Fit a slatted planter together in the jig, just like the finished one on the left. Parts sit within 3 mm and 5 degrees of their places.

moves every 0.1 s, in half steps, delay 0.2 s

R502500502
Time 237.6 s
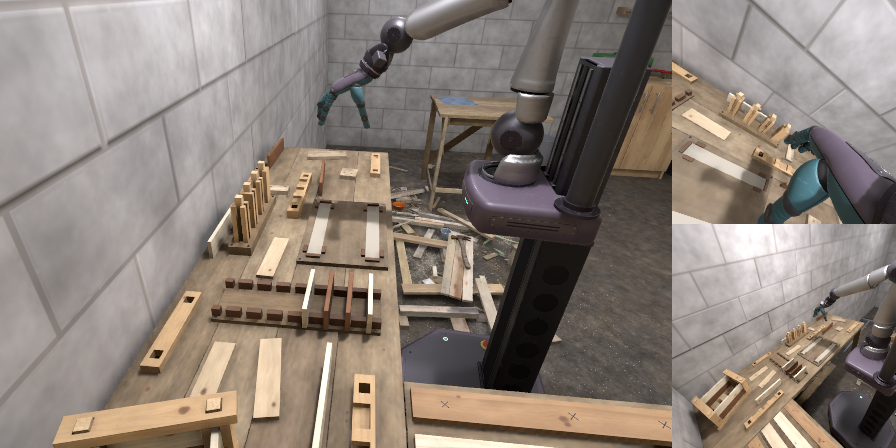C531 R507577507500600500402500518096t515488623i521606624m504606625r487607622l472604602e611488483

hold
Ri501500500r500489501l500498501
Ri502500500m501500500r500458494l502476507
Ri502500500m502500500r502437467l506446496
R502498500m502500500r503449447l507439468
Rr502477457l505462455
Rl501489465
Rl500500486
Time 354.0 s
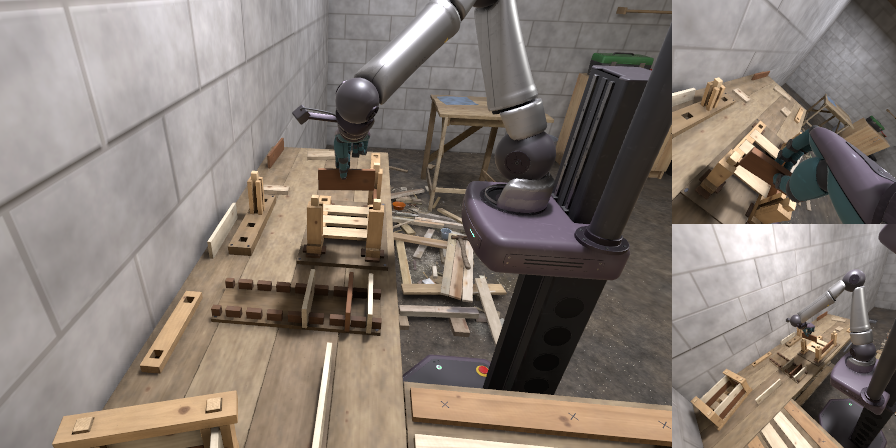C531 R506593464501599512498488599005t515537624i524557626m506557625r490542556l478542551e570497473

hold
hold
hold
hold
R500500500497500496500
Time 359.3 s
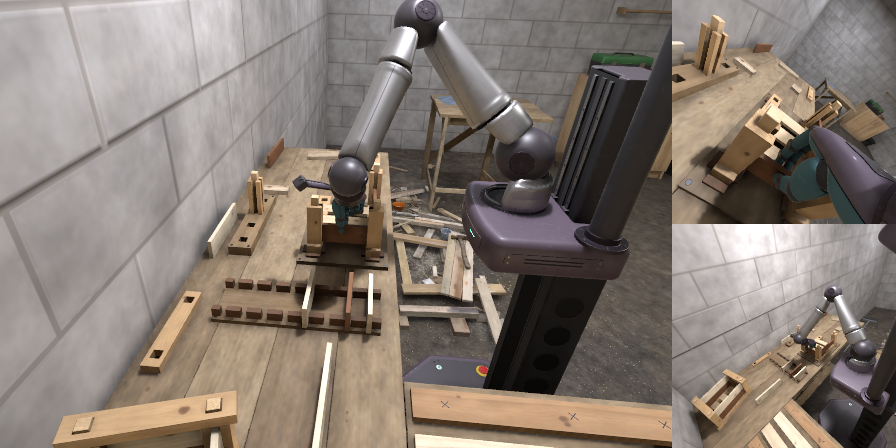C531 R507632467500600510508490599005t515537624i524557626m506557625r490543556l478542551e543517480

Rt500495500i500505500m500505500r500499504l501498502
Rt500497500i500503500m500502500l501498505
R502498502r500499507l500499504
Rt501500500l500499506
Ri500499500r500500504
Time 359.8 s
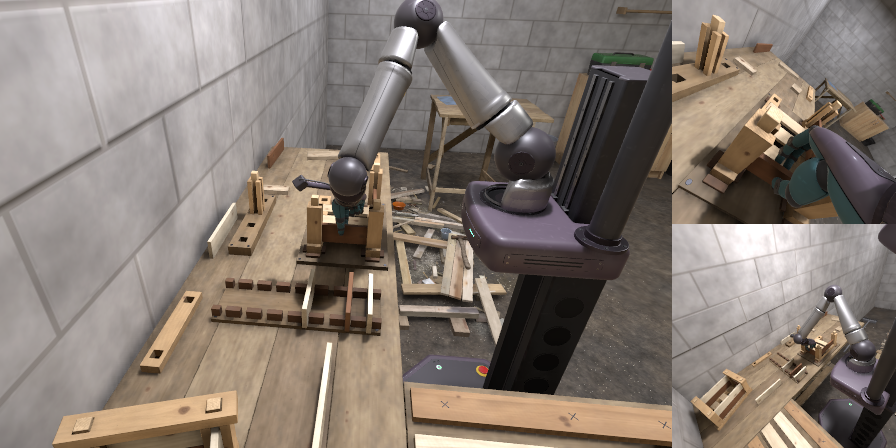C531 R507631467500600510508490599017t514531625i524563626m506563625r490541558l478540552e543517480

R502494502r500500502l501500504
R502474500r500500502
R501450494500498500500t500499500i500502500m500502500
R499430464500486498500r500500501
R496426426498470498500
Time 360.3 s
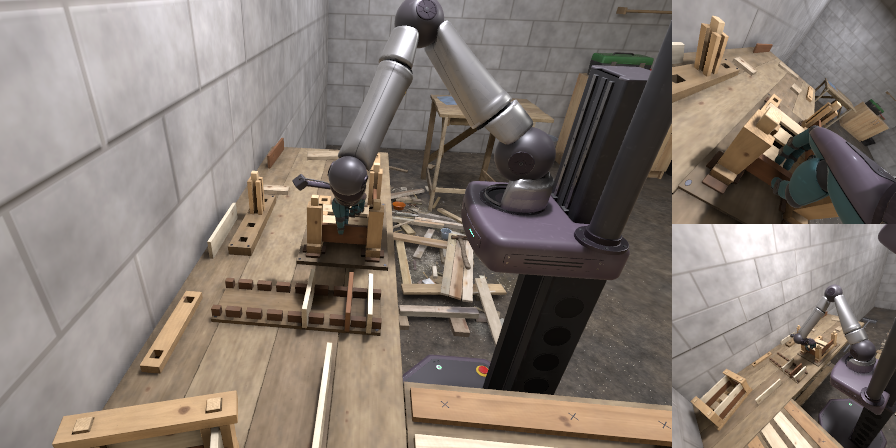C531 R507631467500600510508490599017t515531625i524562626m506562625r490540565l479539559e543516480

R494446382497452496500
R492474352495442495500e479498450
R490498336495434495500e456518443
R489510332495432495500e447528439
R489514330495432497500e446532433
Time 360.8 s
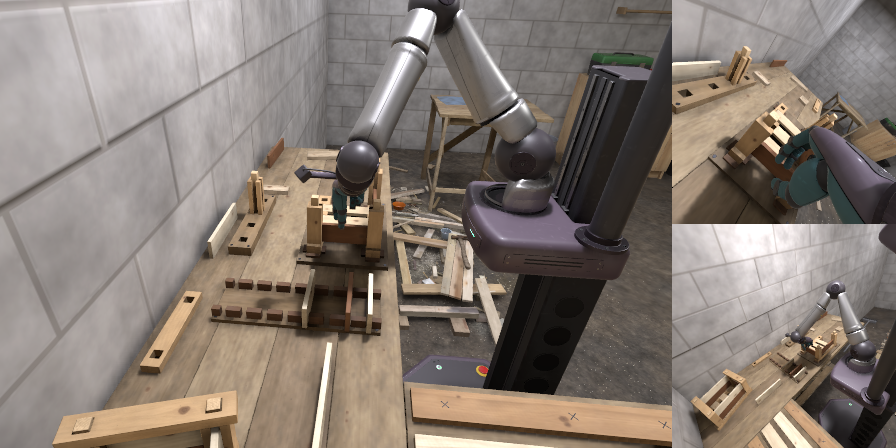C531 R506619453500600508488492599020t515530625i524564626m506564625r490540566l479539560e547510474

R491514330495432497500e448534428
R491516330495432497500e450538426
R491516330494432497500
R491516330494432499500
R491516330494432499500
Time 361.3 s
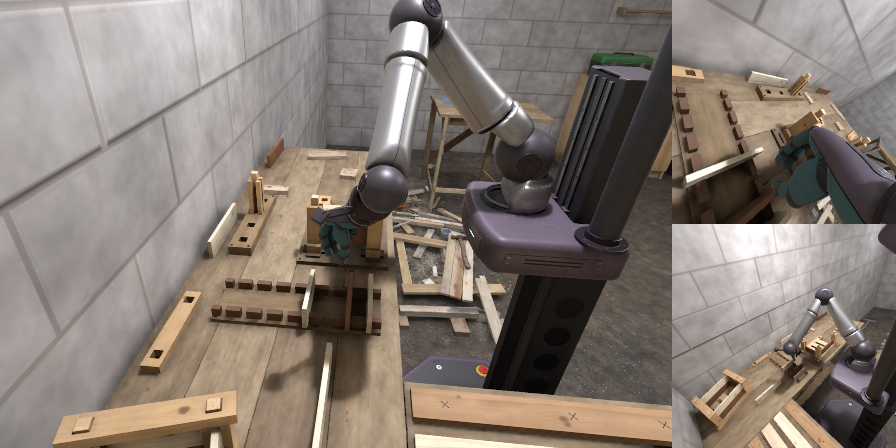C531 R503622419500600506445495583020t515530625i524564626m506564625r490540566l479539560e537516461

R491516330494432499500
R491516332494430499500
R492514334494432499500
R490514340496434501500e476550431
R493516356496442501500
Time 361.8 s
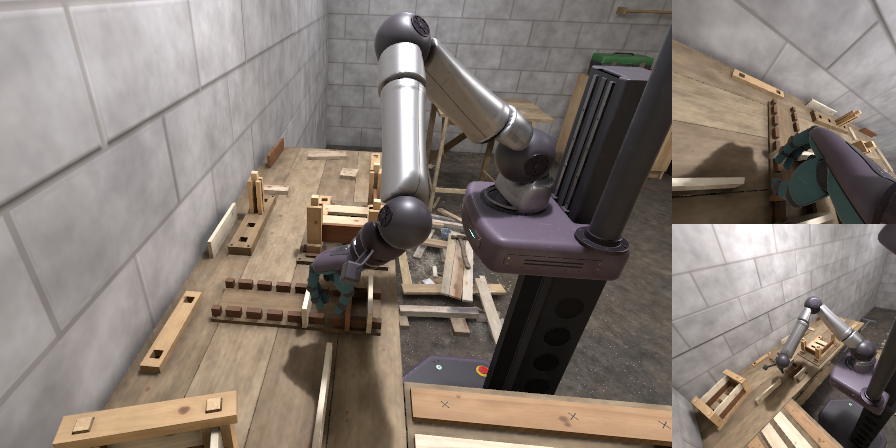C531 R501625385500600503413499550020t515530625i524564626m506564625r490540566l479539560e530524445

R493520376496450501500
R494524412496464501500
R497528446496476501500
R498522474
hold
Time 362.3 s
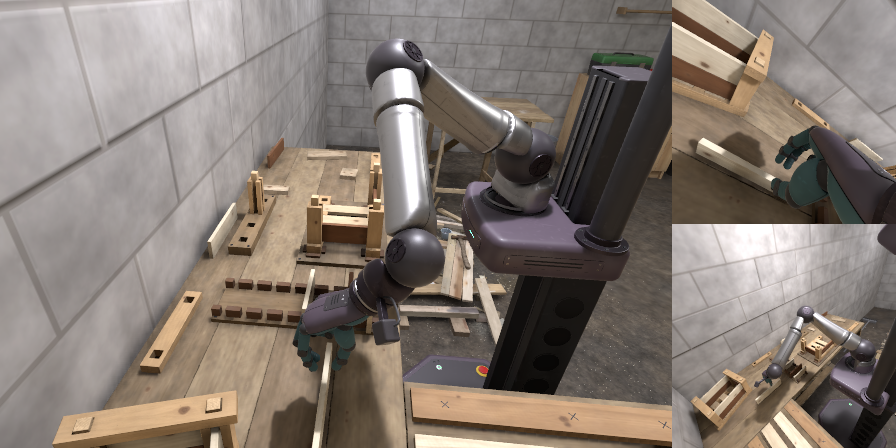C531 R499629357500600501401500514020t515530625i524564626m506564625r490540566l479539560e526533433

hold
R502500502
hold
hold
R500520502500500502500
R500542502
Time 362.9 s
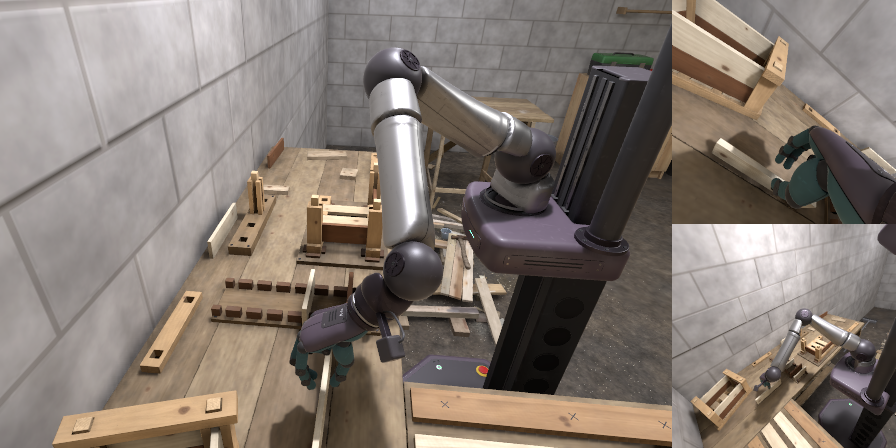C531 R498632354500600500400500509020t515530625i524564626m506564625r490540566l479539560e525535431

R500554502
R502550502t500506500i500494500m500495500
R502534502
R502518502t500506500i500493500m500495500
Rt500505500i500493500m500495500
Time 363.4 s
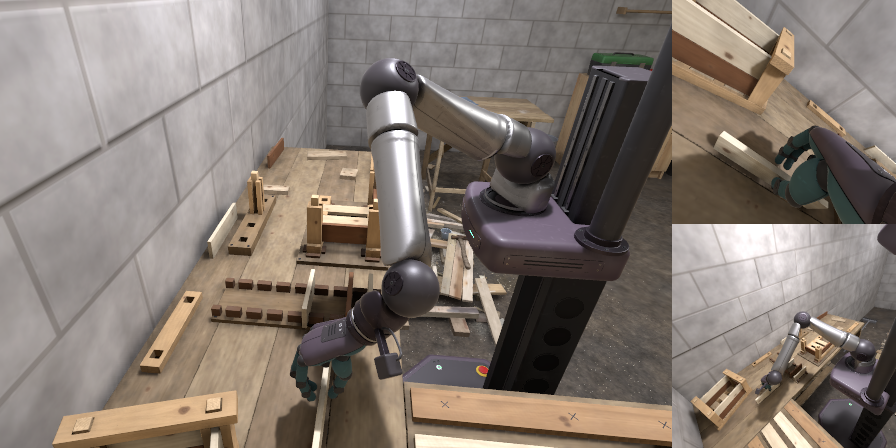C531 R498640354499600500400499509014t515532625i524562626m506562625r490540566l479539560e524539429

Rt500503500i500493500m500495500
Rt500500499i500499499m500495500
Rt500506498i499496498m500499499
Rt501512496i498495497m500499498r500500498l500500498
Rt501516495i498493498m500497498r500500497
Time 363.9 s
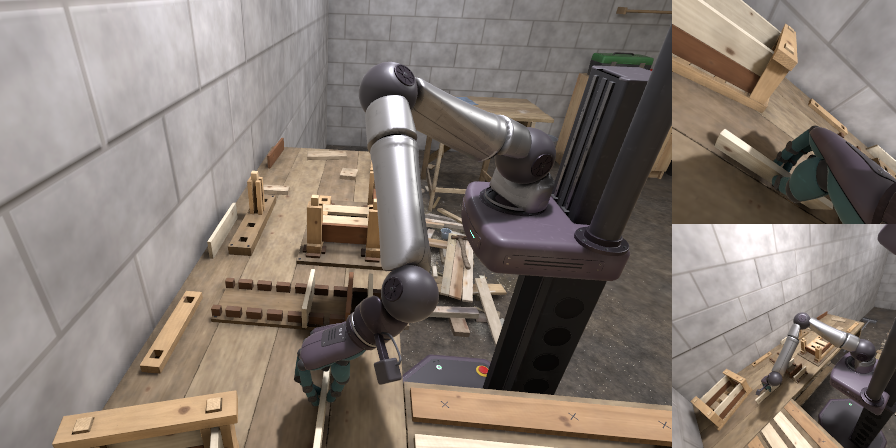C531 R498641354499600500400499509007t515534625i524556626m506556626r490540566l479539560e523540428

Ri498492498m500496498l501500497
Rt501513496m500495498r500500497
R502494502r500500497l501501498
R503474504l500500498
R503446508t502513496r500500497l500500498
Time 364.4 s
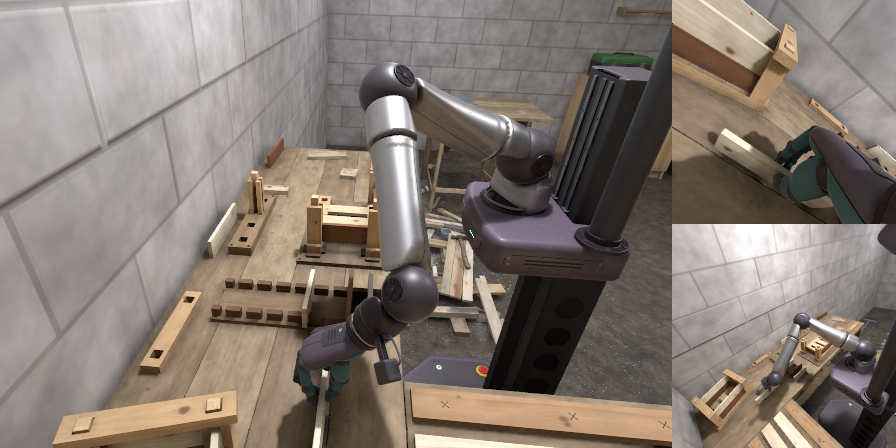C531 R498642354499600500400499509005t515536624i524556627m506557625r490540562l479540556e523540428

R507408523e518444542
R512382545r500501497l500501498e527424565
R518372576
R524378606
R532398631500500498500r500501498l500501498
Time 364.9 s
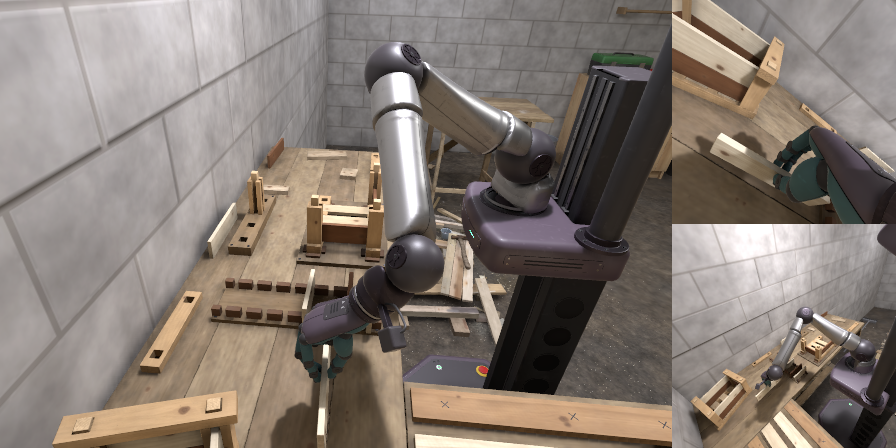C531 R499628358499600500400499509005t515536624i524556626m507557625r490541558l479540553e526533433

R536418646
R538438658e587416638
R538452664r499502499e601424636
R539460668e617432634
R541464668502500498500e639434620
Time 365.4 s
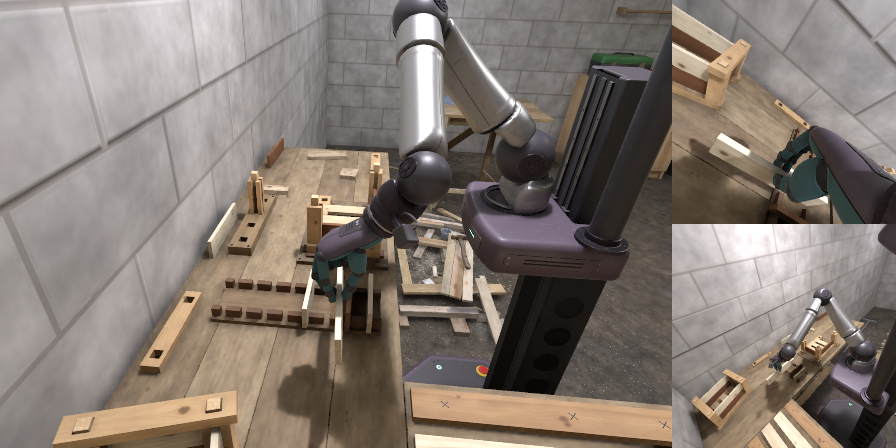C531 R505610383500600499400500509005t515536624i524556626m507557625r490542556l478542551e539514457

R540468658e655438600
R536472646e655452586
R533476637500500498500e634482599
R531476637e606532641
R531474641500500498500e589582680
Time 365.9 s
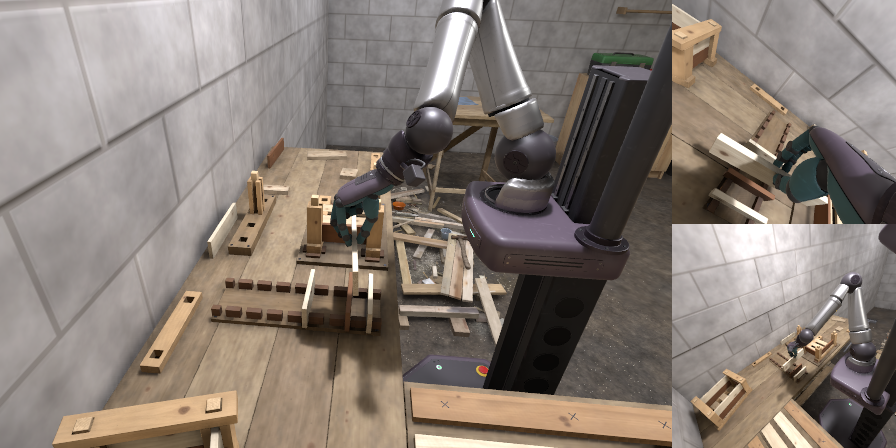C531 R511604412500600500400500508005t515536624i524556626m507557625r490543555l478542551e565501480

R533468651e610608687
R536466661
R537464667500500500500
R539464668
R539466668
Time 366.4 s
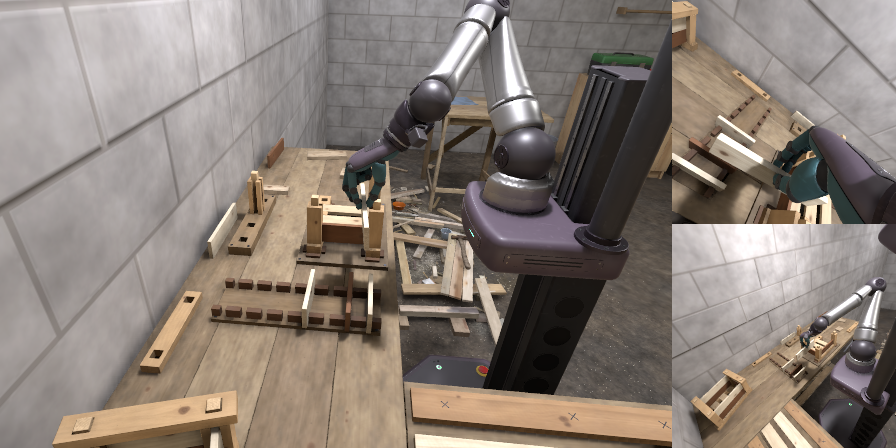C531 R518598442502600499400502508005t515536624i524556626m507557625r490543555l478542551e587514511

R539466668502500498500
R539470666e648642538
R538478660e610672540
R535498643e572692539
R528520617e536684529
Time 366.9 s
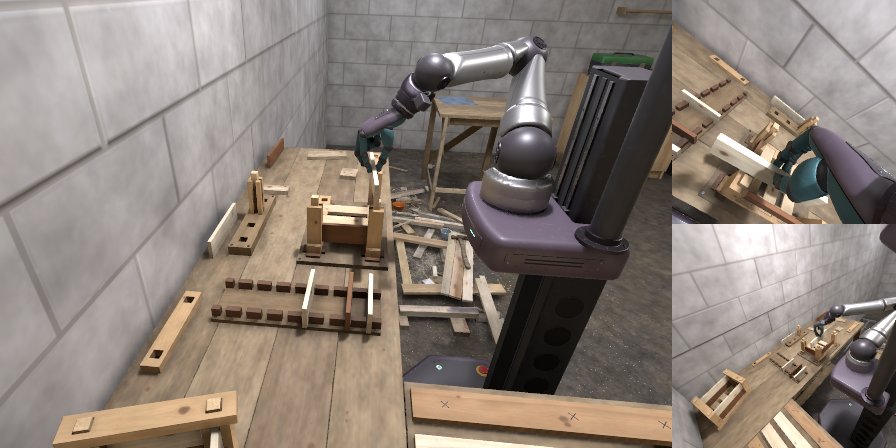C531 R524592472502600499400502508005t515536624i524556626m507557625r490543555l478542551e622538526

R519538578e511654519
R510544543
R502534516
hold
hold
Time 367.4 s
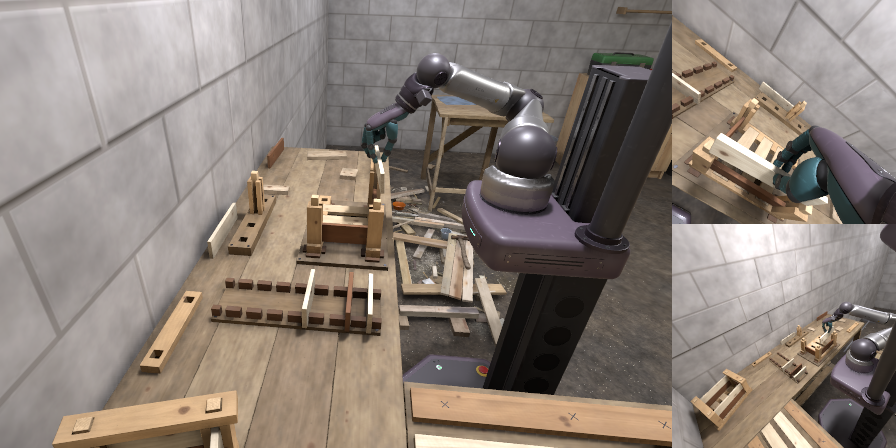C531 R530596494502600499400502508005t515536624i524556626m507557625r490543555l478542551e632571532

hold
hold
Rt503512496m499494497
hold
hold
R499500496
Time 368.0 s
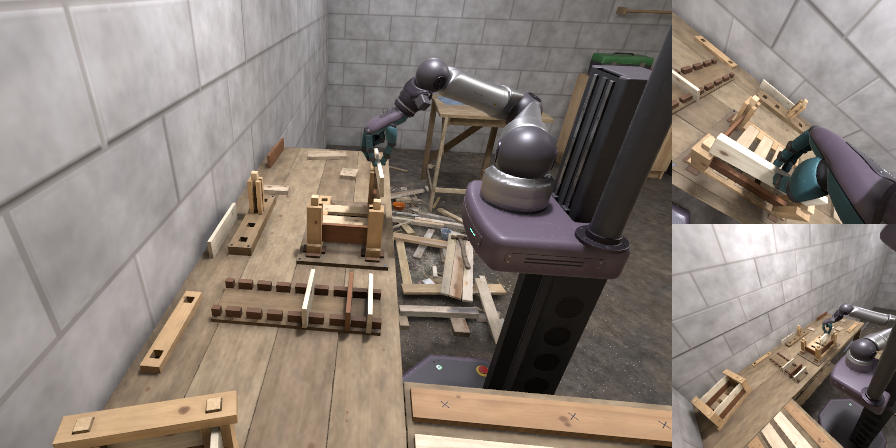C531 R530598495503600500400503508005t515536624i524556626m506557625r490543555l478542551e632574532

hold
hold
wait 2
R502496498503500504500
R502490498507502507500
R503486495510504511500
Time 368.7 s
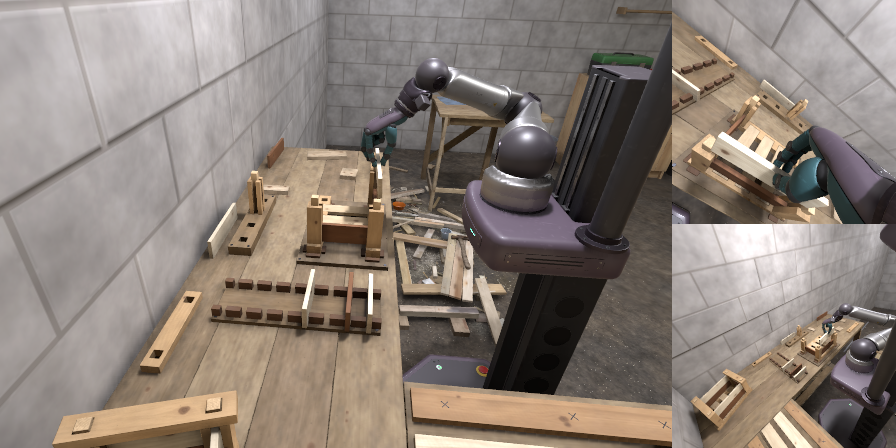C531 R530598494503600500400503508005t515536625i524556626m506557625r490543555l478542551e631574532

R503486495512506511500
R502496498
R502506498505502505500
R499512494
R501514490
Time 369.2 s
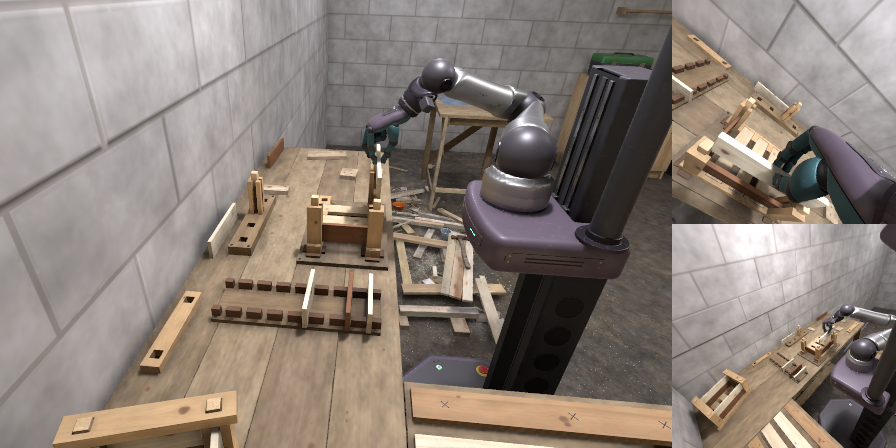C531 R530596494497600505401497510005t515536625i524556626m506557625r490543555l478542551e633573531

R501516490
R499520494
R500524502494500501500
R501526508490500499500t501512496m500495498
R501520508490500501500
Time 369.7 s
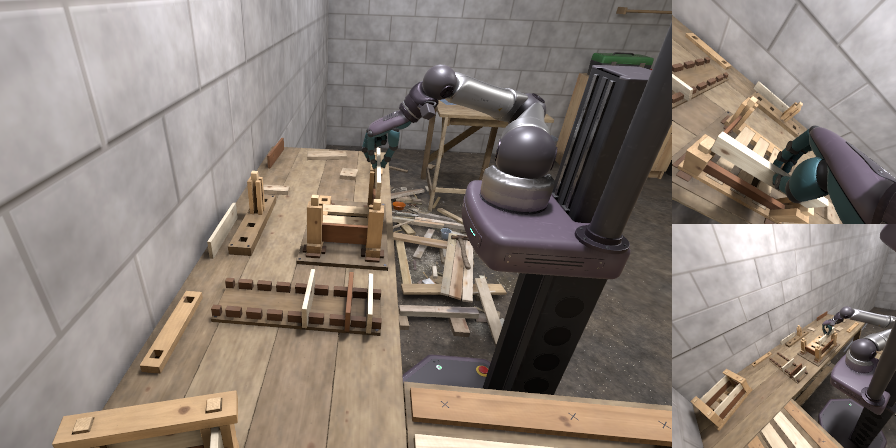C531 R530599493496600506401495510005t515536625i524556626m506557625r490543555l478542551e634574531

hold
hold
R500500500
hold
hold
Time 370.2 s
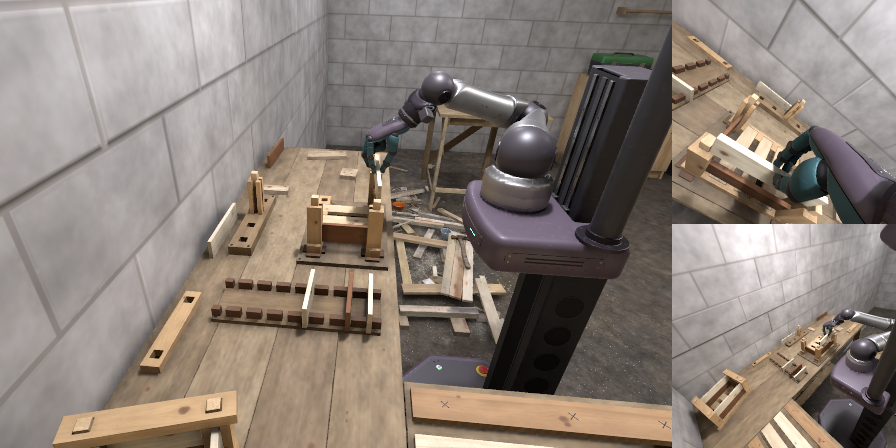C531 R530603494495600501401495510005t515536624i524556626m506557625r490543555l478542551e636579530

R500500500500504500500
R500502500502506500500
R502504500502506500500
R502508498
R502510498
R500512498
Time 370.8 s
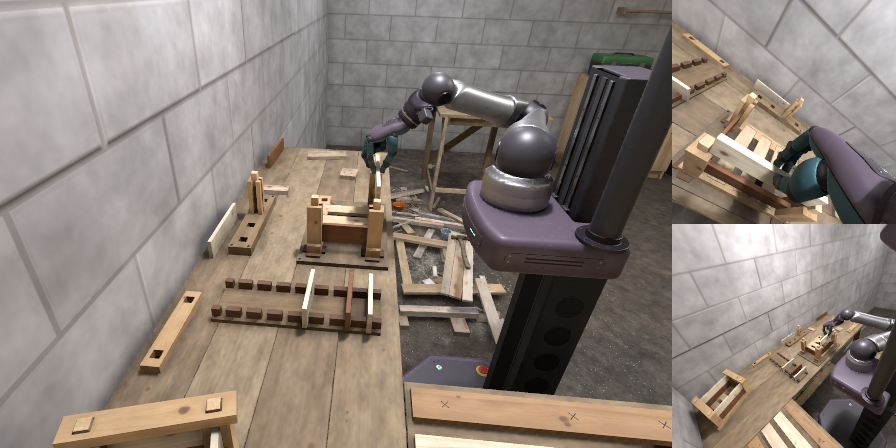C531 R530603494495600502401495513005t515536624i524556626m506557625r490543555l478542551e636579530

hold
hold
hold
hold
R500518498502500500500e498518500
R500536498502498500500
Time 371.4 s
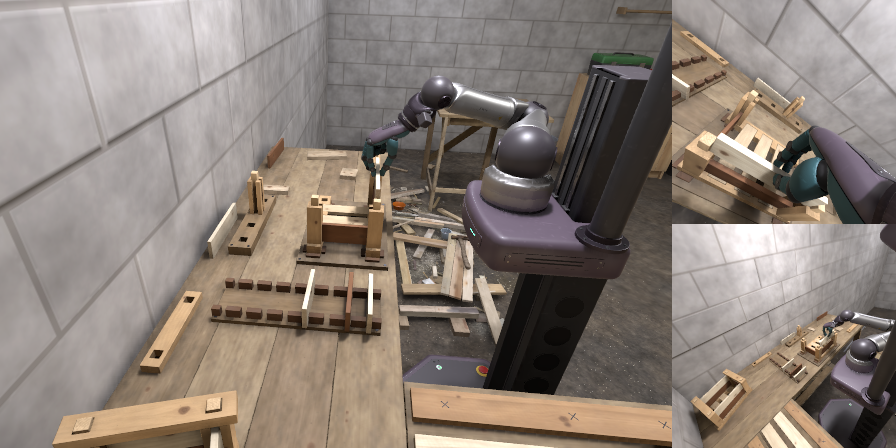C531 R530605494495600502401495513005t515536624i524556626m506557625r490543555l478542551e636579530

R500552498
R502558498502498500500
R502552498
R500542498
R500526498
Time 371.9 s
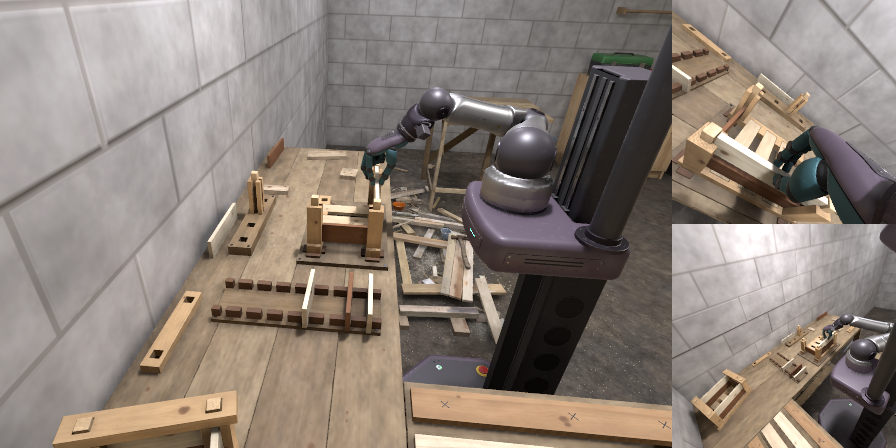C531 R530613494496600503401495512005t515536624i524556626m506557625r490543555l478542551e637584529

hold
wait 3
Rt501506499i500496499m500497499
Rt500499500i500499500m500499500
R500500498t500498500i500502500m500502500
R500498498t500496500i500504500m500505500
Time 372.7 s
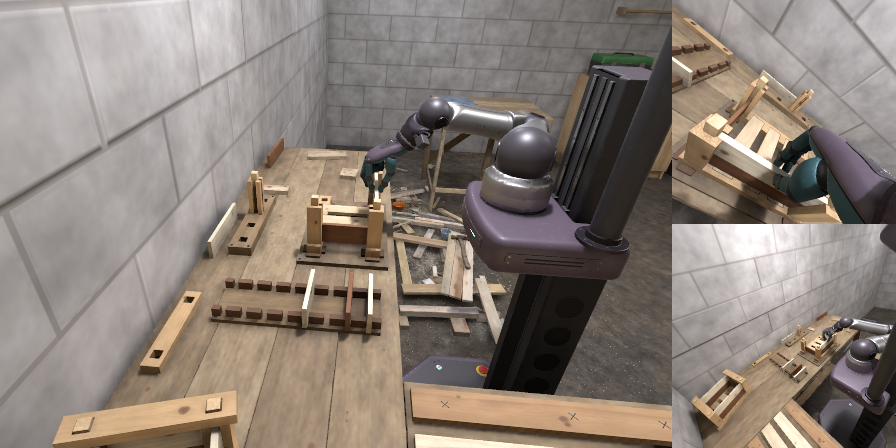C531 R530617494495600503401495512005t515536625i524556626m506557625r490543555l478542551e638587528

Rt500495500i500512500m500508500r500499502l500499501
Ri499508499m500505500r501496504l500500503
Rt500498500i499503499m500502500r500499505l500499503
Rm500499500r500499503l501498506
Rt500501500r500500506
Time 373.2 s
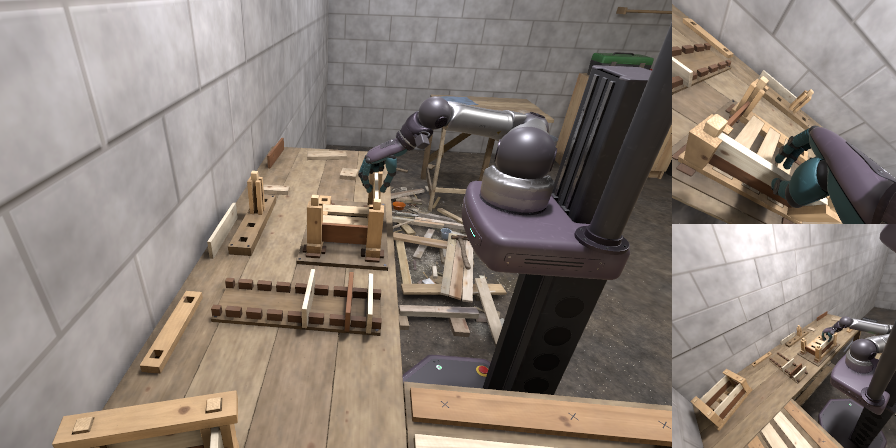C531 R530617494495600503401495512020t514529625i523565626m506564625r490541558l478541553e638586528

Rl500500503
R500496500r500500504l500500502
R500476500r500500502e492490503
R497452494t500499500m500501500e483474510
R483432466l501500501e447448527
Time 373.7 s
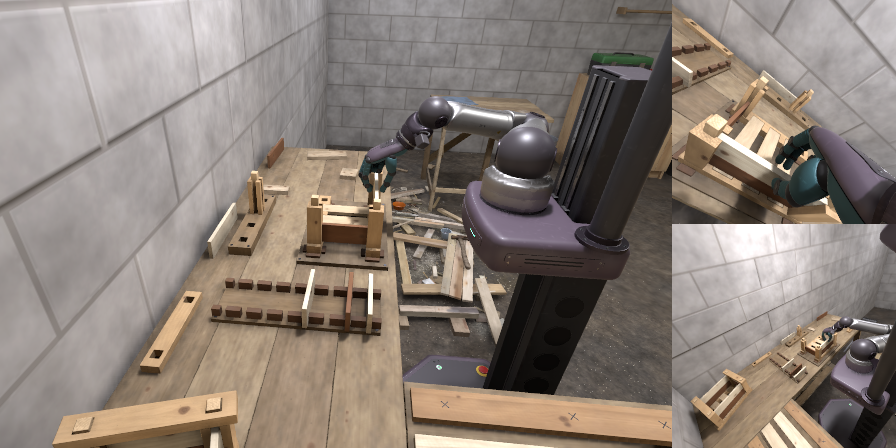C531 R530616494495600503401495512018t515530625i523564626m506563625r490541565l478539559e638586528

R467428432e405424541
R447448394500498498500e355412550
R434476370e316412545
R428498354498498498500e286422527
R425510349498498498500e271426505
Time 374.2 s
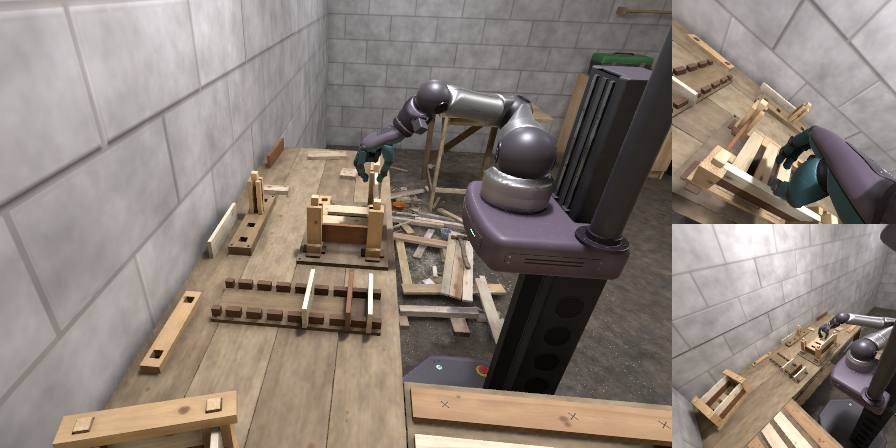C531 R525605484496600503401496512019t514529625i523564626m506564625r490540566l479539560e626576534

R425514347498498498500e265436481
R425516347498498498500e266444453
R425518347498498498500e275456430
R425518347498498498500e290466413
R427522346498496498500e306478393
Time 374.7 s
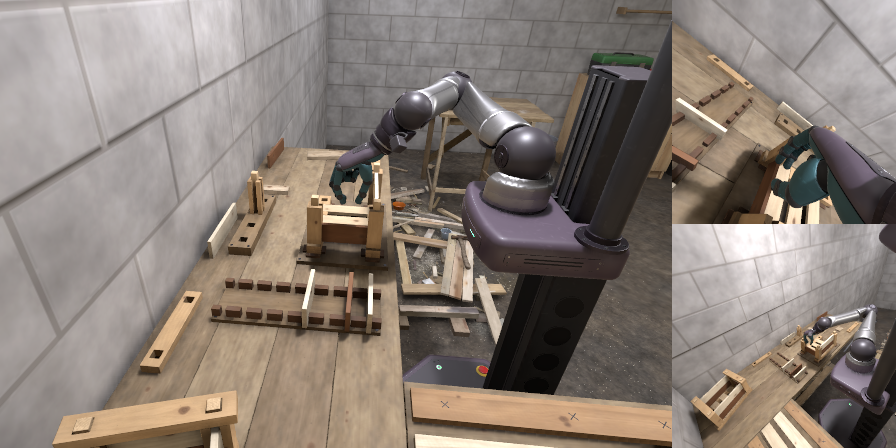C531 R510607455498600502401498511019t514529625i523564626m506564625r490540566l479539560e583562535

R427528350e325492384
R432544358e347508383
R440562371498498500500e372524388
R454578399e405534412
R468586430e435542436
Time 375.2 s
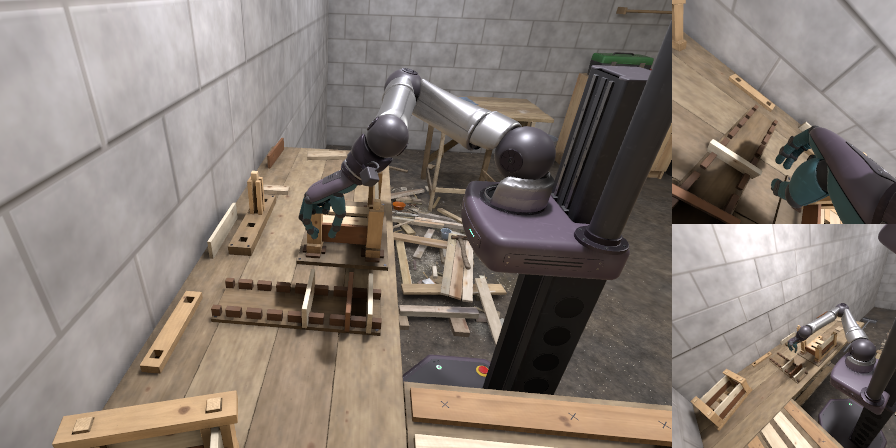C531 R495613427499600501400499509019t514529625i523564626m506564625r490540566l479539560e545558515

R483578462e463538465
R494562483e479536481
R499538494
R502520500
hold
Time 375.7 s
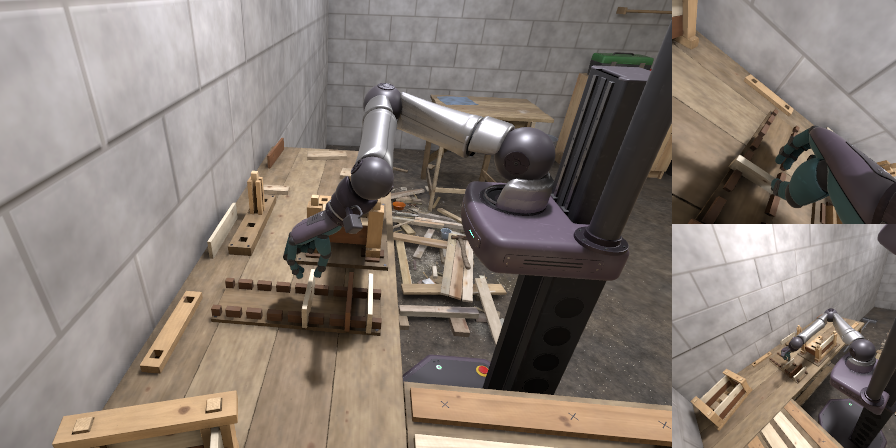C531 R489628415499600500400499508020t514529625i523564626m506564625r490540566l479539560e531565502

hold
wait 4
R505498503
hold
hold
hold
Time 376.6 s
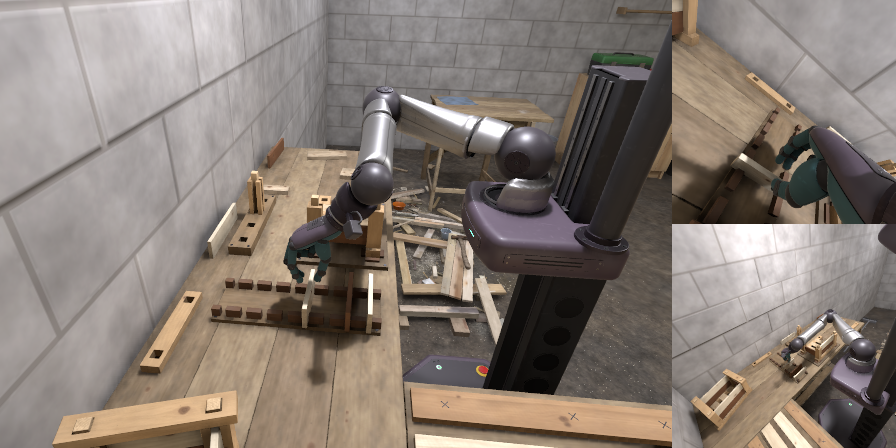C531 R489630415499600500400499508020t514529625i523564626m506564625r490540566l479539560e531566502

hold
R502520502
R500542502
R500554502
R500550500t501507500i501494500m500495500e496530499
R502534502
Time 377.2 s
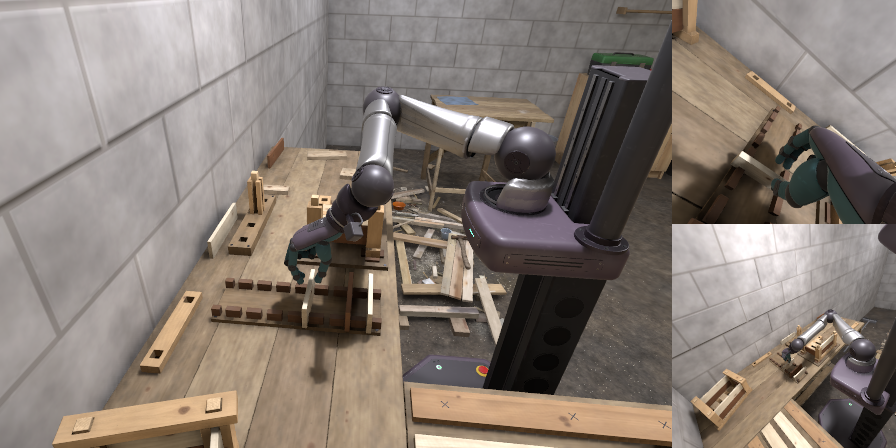C531 R489632415499600500400499508019t514529625i523564626m506564625r490540566l479539560e531567502

Rt500507500i500494500m500495500
R502506502t500506500i500494500m500495500
Rt500501499i500498499m500495500
Rt500504499i499497499m500499500
R502500500t501509497i499496498m500499498r500500499l500500499
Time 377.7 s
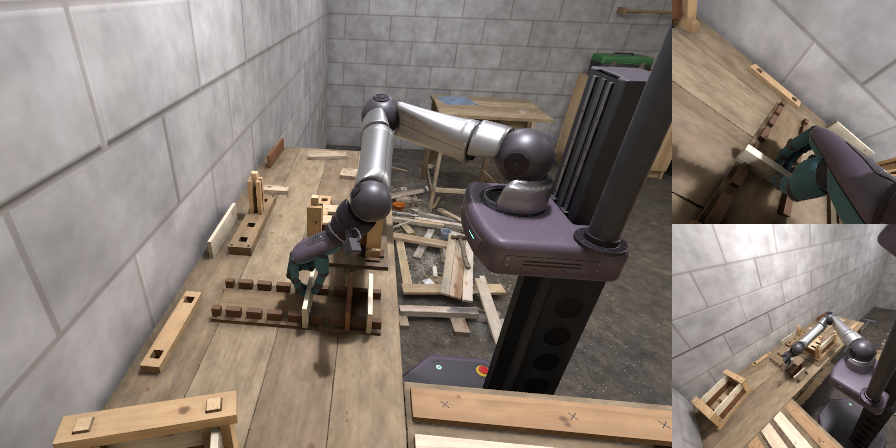C531 R489639415499600500400499508007t515536625i524558626m506558626r490540566l479539560e530571502

Rt501514496i499494499m500497498r500500497l500500497
Rt501514495i499493497m499495497
Rr500500497l501500497
Rr500500497l501501498
Ri498493498l501501498
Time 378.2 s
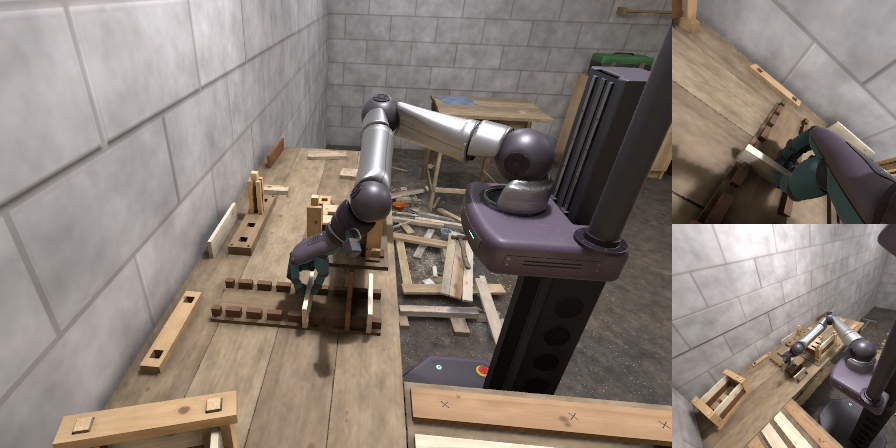C531 R489639415499600500400499508005t515537625i524557626m507558625r490540564l479539557e530571502

Rr500500497l500500498e497462490
Re495426480
Rr500500497l500500498e496392470
Re499382460
Re504380453
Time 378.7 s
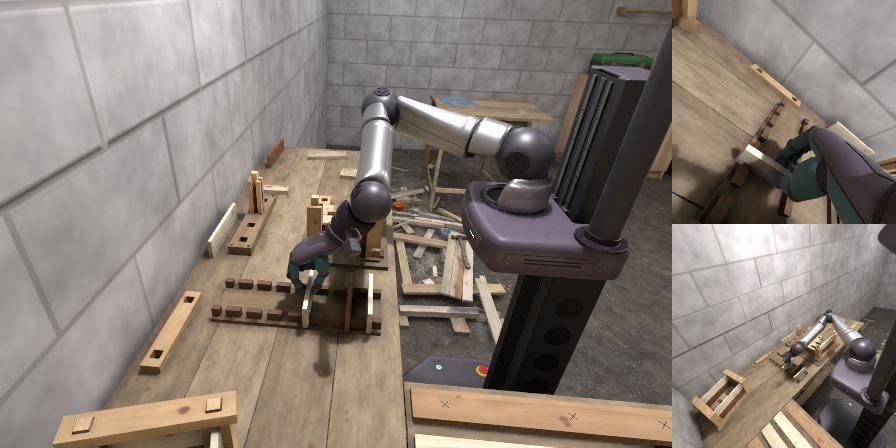C531 R489639415499600500400499508005t515537624i524557626m506558625r490540560l479540554e530567501

R502498502500500498500r500501498l500501498e507384445
Re510388438
Re513392434
Rt501512496i499492497r499502499l500501499e514400427
Re518408423
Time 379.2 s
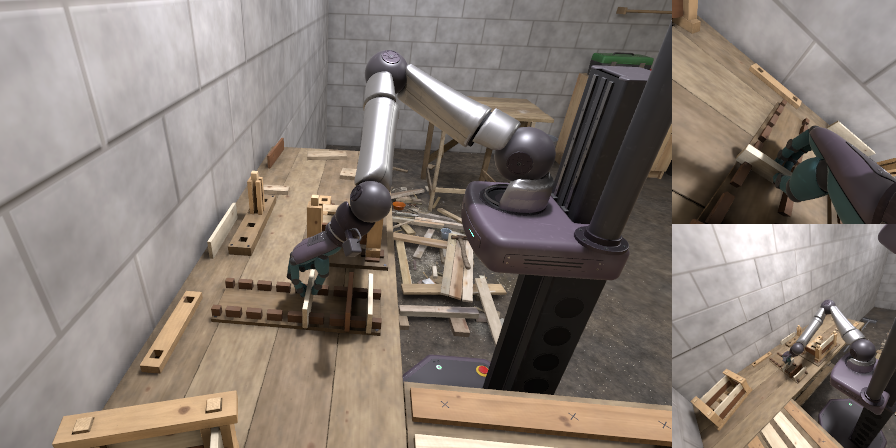C531 R489639415500600500400500508005t515537624i524557626m506558625r491541557l478541551e530544492

Re520414421
Re521422418
Re523428416
Re525436416
Re527442416
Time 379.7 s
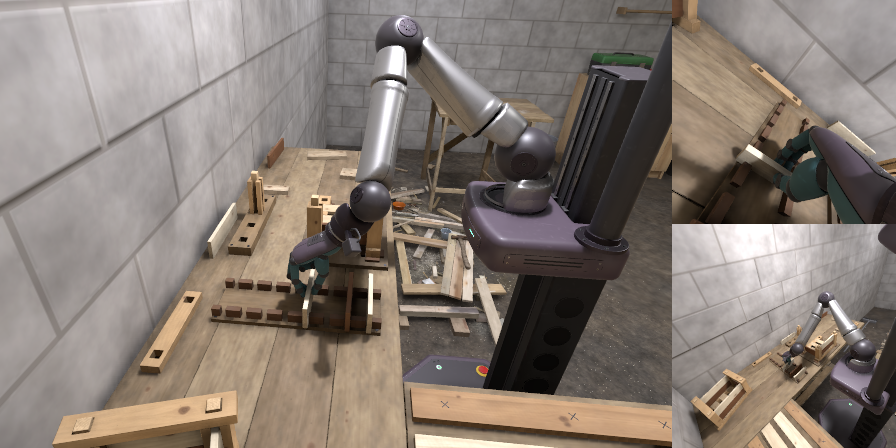C531 R489639415500600500400500508005t515537624i525557626m506558625r490543556l478542551e534526477

R502480502e538438422
R502456502e553436444
R507428519500486500500e578426481
R516412542500466500500
R525408565500446500500
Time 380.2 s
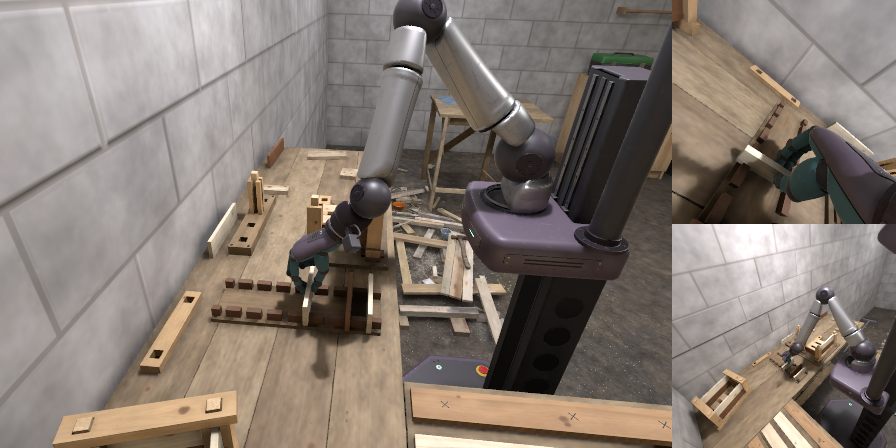C531 R489637415500600500400500508005t515537624i525557626m506558625r490543556l478542550e540513462

R531414581500432502500
R534422586500426502500
R534428590500424500500
R536428590500424500500
R536428590500424500500
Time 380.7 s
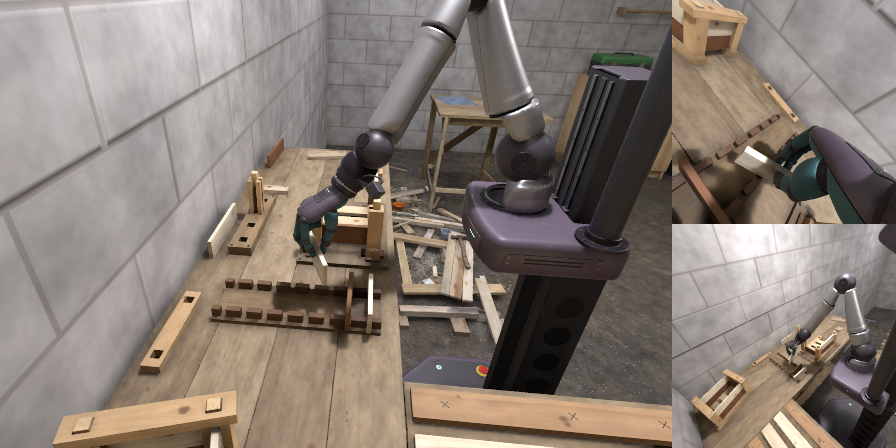C531 R494619428499600500404499471005t515537624i525557626m506558625r490543556l478542550e562498467

R538428590500422500500
R539428592500422498500
R537428592500422498500
R537428592500424498500
R537430592502424498500
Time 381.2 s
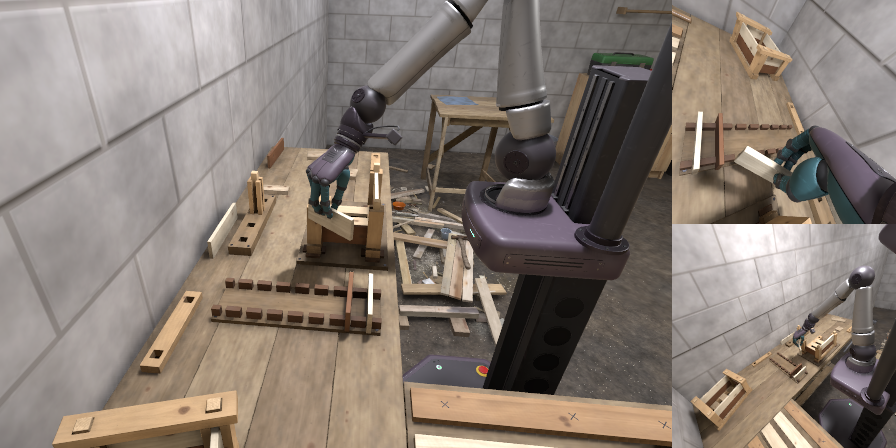C531 R500605445499600500432499427005t515537624i525557626m506558625r490543556l478542550e579492468

R536434588502426498500
R531454583500432498500
R528480571500440498500t503512496i498492497e476514533
R519508552500456498500
R512530531500472500500
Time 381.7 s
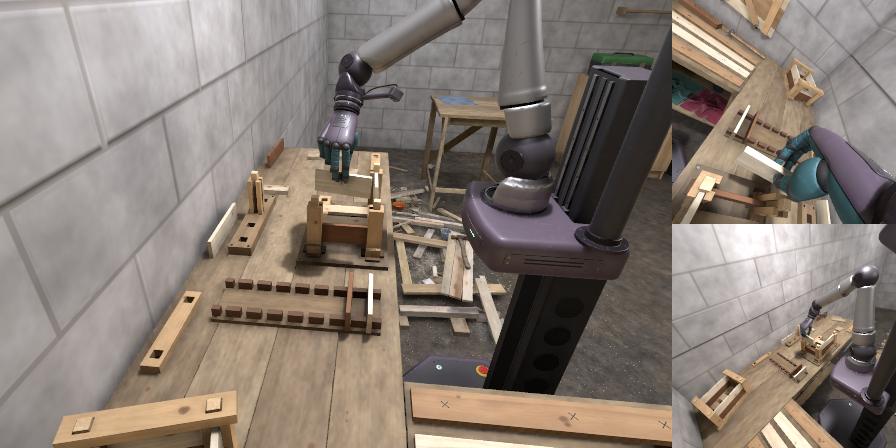C531 R507593462499600500475500403005t515537624i525557626m506558625r490543556l478542550e582492471

R506532513
hold
hold
hold
hold
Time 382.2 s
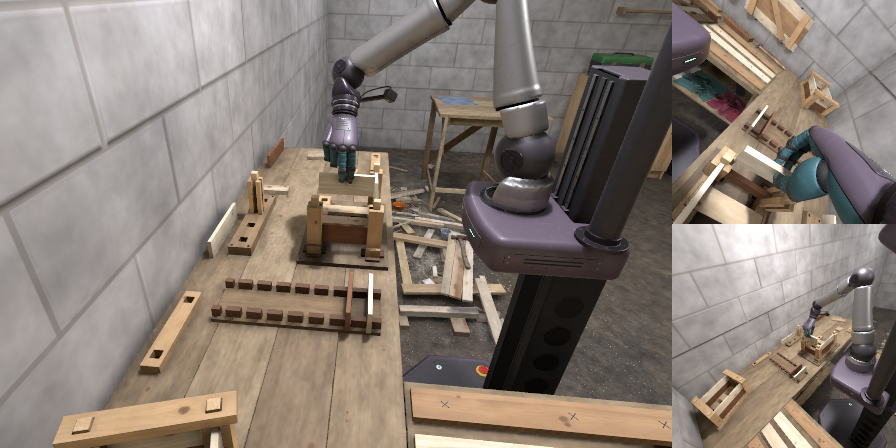C531 R508597467499600500490500400005t515537624i524557625m506558625r490543556l478542550e577495477

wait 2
R504500499501504506500
R506500499502508512500
R506506499502508514500
R506510499
R508514499
